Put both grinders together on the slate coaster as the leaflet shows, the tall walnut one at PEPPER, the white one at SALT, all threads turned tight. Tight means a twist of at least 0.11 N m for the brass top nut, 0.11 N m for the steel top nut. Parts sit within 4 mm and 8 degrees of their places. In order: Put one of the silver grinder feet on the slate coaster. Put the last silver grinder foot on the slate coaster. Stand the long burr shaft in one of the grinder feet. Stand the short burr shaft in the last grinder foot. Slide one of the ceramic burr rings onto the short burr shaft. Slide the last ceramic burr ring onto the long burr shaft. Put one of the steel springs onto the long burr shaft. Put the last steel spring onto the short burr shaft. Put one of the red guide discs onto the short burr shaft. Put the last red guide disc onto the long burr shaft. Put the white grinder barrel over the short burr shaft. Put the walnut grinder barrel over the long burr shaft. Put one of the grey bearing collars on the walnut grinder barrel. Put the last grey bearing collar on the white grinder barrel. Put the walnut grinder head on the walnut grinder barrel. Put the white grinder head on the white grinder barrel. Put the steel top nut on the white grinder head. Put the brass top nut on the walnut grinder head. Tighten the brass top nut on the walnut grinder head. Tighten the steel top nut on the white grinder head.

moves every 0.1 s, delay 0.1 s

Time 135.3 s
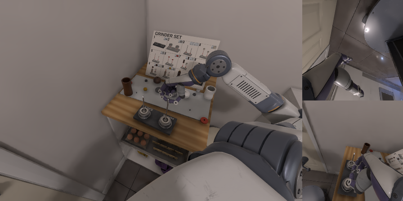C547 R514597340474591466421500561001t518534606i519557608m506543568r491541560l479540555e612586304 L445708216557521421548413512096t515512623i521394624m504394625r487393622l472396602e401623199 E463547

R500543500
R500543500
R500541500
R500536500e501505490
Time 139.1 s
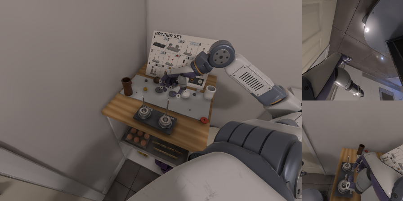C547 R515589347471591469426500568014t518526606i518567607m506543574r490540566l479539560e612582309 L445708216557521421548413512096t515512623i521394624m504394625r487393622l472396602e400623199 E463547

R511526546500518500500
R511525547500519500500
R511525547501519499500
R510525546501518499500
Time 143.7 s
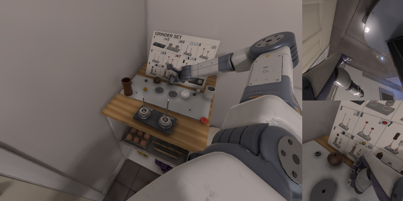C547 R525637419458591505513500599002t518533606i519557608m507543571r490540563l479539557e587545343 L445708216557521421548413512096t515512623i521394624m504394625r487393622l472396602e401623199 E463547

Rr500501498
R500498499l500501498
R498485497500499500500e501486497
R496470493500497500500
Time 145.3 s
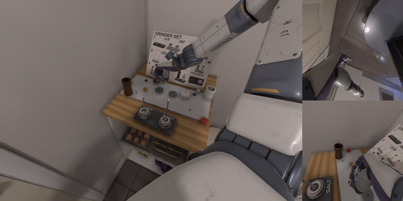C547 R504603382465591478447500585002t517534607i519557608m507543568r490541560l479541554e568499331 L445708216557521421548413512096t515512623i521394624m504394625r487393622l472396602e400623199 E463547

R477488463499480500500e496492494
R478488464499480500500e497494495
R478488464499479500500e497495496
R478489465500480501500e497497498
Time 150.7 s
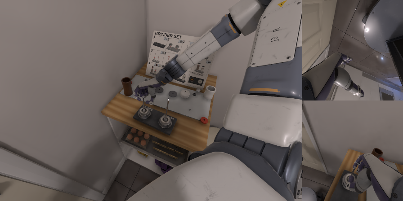C547 R488608354481591463411500547014t517526607i518567608m507543574r490541565l478540559e568506337 L445708216557521421548413512096t515512623i521394624m504394625r487393622l472396602e400623199 E463547

R500473500e499482484
R500485500
hold
hold
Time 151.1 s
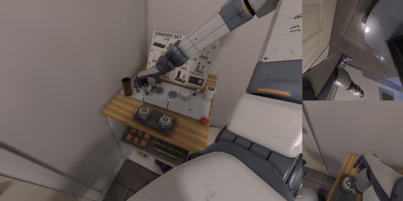C547 R488597354481591463411500547014t517527607i518567608m507543574r490540566l479539560e567497330 L445708216557521421548413512096t515512623i521394624m504394625r487393622l472396602e401623199 E463547

hold
hold
R500500501
R501498505501502501500
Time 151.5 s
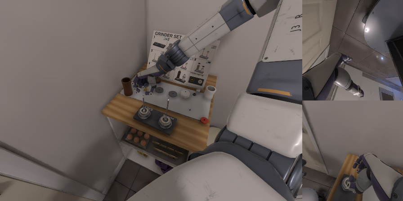C547 R488597354481591463411500546014t517527607i518567608m507543574r490540566l479539560e567497330 L445708216557521421548413512096t515512623i521394624m504394625r487393622l472396602e401623199 E463547

R503495513503505503500
R505491522506509505500
R508488531508513506500
R512485539509516508500
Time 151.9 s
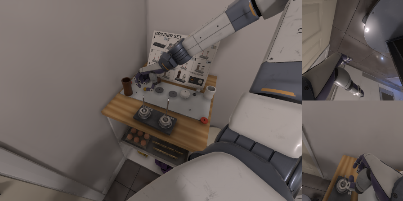C547 R489594361473592470416493554014t517527607i518567608m507543574r490540566l479539560e571498329 L445708216557521421548413512096t515512623i521394624m504394625r487393622l472396602e401623199 E463547

R517484546510519509500
R522483550510523510500
R527484553510526510500
R531487551508527510500
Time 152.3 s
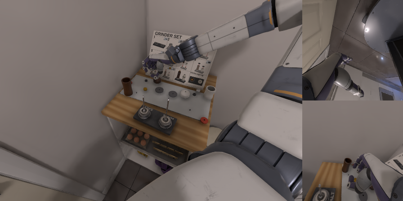C547 R496587380456590493437475573014t517527607i518567608m507543574r490540566l479539560e586506326 L445708216557521421548413512096t515512623i521394624m504394625r487393622l472396602e401623199 E463547

R533491549506528510500
R532497545503529510500e534554497
R529505540500528510500e529561500
R523513534497526509500e520565504
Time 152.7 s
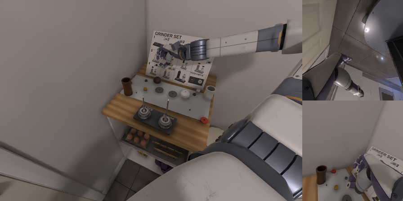C547 R508584401446582518473463589014t517527607i518567608m507543574r490540566l479539560e601523323 L445708216557521421548413512096t515512623i521394624m504394625r487393622l472396602e400623199 E463547

R514519527494524507500e509564509
R502524519492520506500e500563514
R491525513490517505500e492561516
R480524506489513503500e483557519
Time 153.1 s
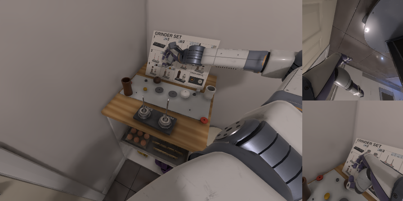C547 R512592411445579527506471596014t517527607i518567608m507543574r490540566l479539560e606548326 L444708216557521421548413512096t515512623i521394624m504394625r487393622l472396602e400623199 E463547

R473522500488510501500e476547521
R467518496488506500500e472540521
R464514492489503500500e470533520
R464510489490501499500e469526519
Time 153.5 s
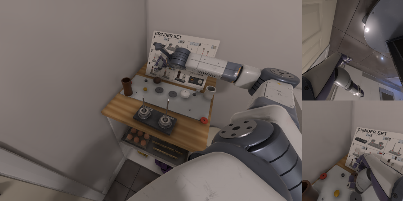C547 R501600411446582520518487598014t517527607i518567608m507543574r490540566l479539560e597568334 L445709216557521421548413512096t515512623i521394624m504394625r487393622l472396602e401623199 E463547

R467506488492500498500e471519517
R471503489494499498500e473513515
R476501490495499498500
R483500493496499498500
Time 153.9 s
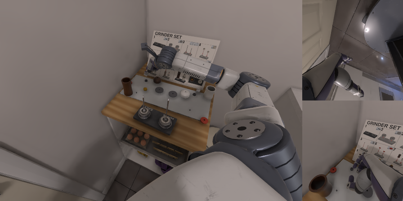C547 R489603406448585511517498598014t517527607i518567608m507543574r490540566l479539560e586576341 L445708216557521421548413512096t515512623i521394624m504394625r487393622l472396602e401623199 E463547

R490499496
R497500498
hold
hold
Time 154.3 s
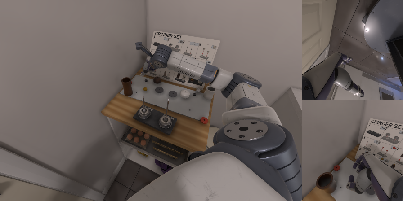C547 R485602404449586509517500599014t517527607i518567608m507543574r490540566l479539560e581578343 L445708216557521421548413512096t515512623i521394624m504394625r487393622l472396602e401623199 E463547

hold
hold
R495507511t499491500i498510499
R490515522t498491500
R486524531t499492500
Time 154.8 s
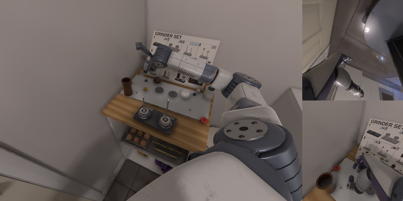C547 R484603405449586509517500599016t517525607i517569608m507543574r490540566l479539560e580579344 L444708216557521421548413512096t515512623i521394624m504394625r487393622l472396602e400623199 E463547

R485529535i500502500
R481533532
R477534526
R471534516e466515505
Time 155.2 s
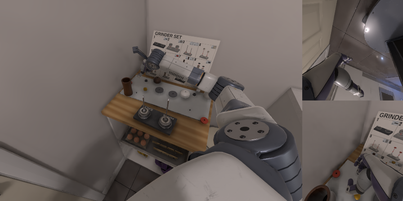C547 R478614418449586508516501599028t516517607i516577607m507543574r490540566l479539560e569586346 L445708216557521421548413512096t515512623i521394624m504394625r487393622l472396602e400623199 E463547

R467533508
R470528501
R478520499
R488511499
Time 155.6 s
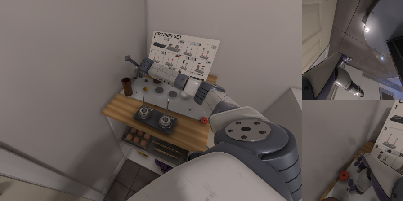C547 R466627422449586508516500599028t516517607i516577607m507543574r490540566l479539560e556592347 L445708216557521421548413512096t515512623i521394624m504394625r487393622l472396602e401623199 E463547

hold
hold
hold
hold
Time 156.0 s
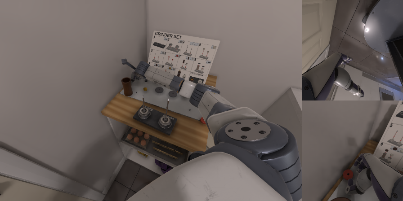C547 R463630422449586509517500599028t516517607i516577607m507543574r490540566l479539560e553593347 L445708216557521421548413512096t515512623i521394624m504394625r487393622l472396602e401623199 E463547

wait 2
R496507501
R491514501
R489517501
R490515502
R494509501
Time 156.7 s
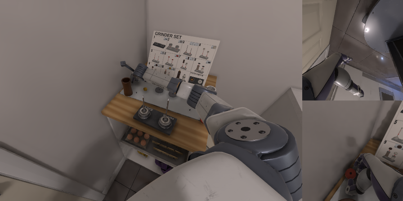C547 R460634423449586509517500599028t516517607i516577607m507543574r490540566l479539560e550595347 L445708216557521421548413512096t515512623i521394624m504394625r487393622l472396602e401623199 E463547

hold
hold
R500501500
R500502500
R500504500
